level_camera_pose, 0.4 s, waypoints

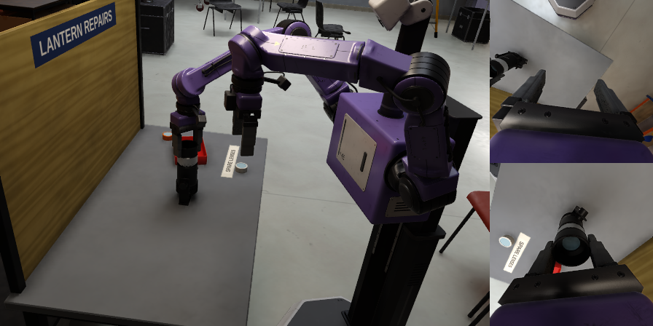R -126 610 1145, 0 100 -1, -75 -1 -66, 62. L 30 430 874, 0 100 1, 20 1 -98, 94. Base. Camera 782, 4 49 87, 100 -8 0
R469653536500600499425499434062 L508608468500600501520501402094 B500500500

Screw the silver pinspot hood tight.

R469653536500600500417500443052
